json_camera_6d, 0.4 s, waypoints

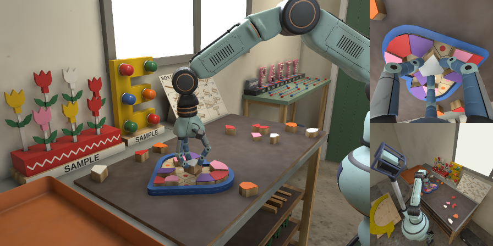R 21 118 895, 9 95 29, -98 3 20, 35, tips 0 -25 147, 22 14 146, -23 12 147. Base. Camera 481, -2 -95 -31
{"arm": {"position": [0.021, 0.118, 0.895], "rotation": [-0.182, 0.302, -0.936, -0.979, 0.028, 0.200], "gripper": 0.035, "thumb": [0.000, -0.025, 0.147], "index": [0.022, 0.014, 0.146], "middle": [-0.023, 0.012, 0.147]}, "base": [0.000, 0.000, 0.000]}

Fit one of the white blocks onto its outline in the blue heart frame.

{"arm": {"position": [0.020, 0.143, 0.904], "rotation": [-0.189, 0.302, -0.934, -0.978, 0.026, 0.207], "gripper": 0.020, "thumb": [0.000, -0.019, 0.145], "index": [0.015, 0.010, 0.144], "middle": [-0.016, 0.008, 0.144]}, "base": [0.000, 0.000, 0.000]}
